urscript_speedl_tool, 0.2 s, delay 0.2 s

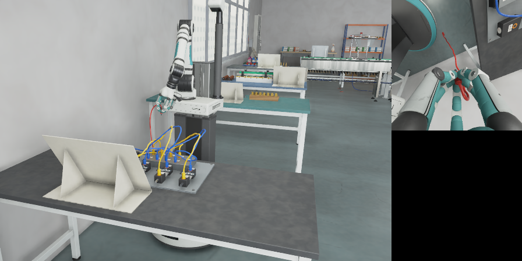R -197 447 1914, -37 93 3, -93 -37 7, 10, tips 0 -11 145, 12 -4 146, 9 11 146, -7 10 146, -10 -3 146. Base. Camera 1499, 0 29 96, 100 -1 0

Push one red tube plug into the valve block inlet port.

speedl(in_tool([0.119, -0.314, -0.003, 0.00, 0.00, 0.00]), a=5)
rq_move(232)
set_thumb([0.000, 0.000, 0.000])
set_index([0.000, 0.000, 0.000])
set_middle([0.000, 0.000, 0.000])
set_ring([0.000, 0.000, 0.000])
set_little([0.000, 0.000, 0.000])
set_base([0.000, 0.000, 0.00])
